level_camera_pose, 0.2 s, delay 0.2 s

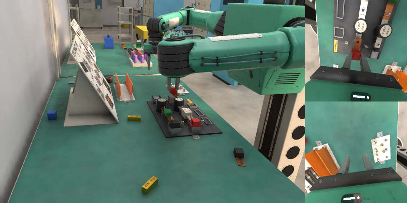R 21 322 1255, 0 100 0, 99 0 13, 40. L 104 355 1047, 2 100 -8, -98 1 -21, 26. Base. Camera 1229, 2 38 93, 100 -4 0
R505580564500600500599500513040 L526589512502600492402501479026 B500500500

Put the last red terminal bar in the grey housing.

L526591512502600492402500479000
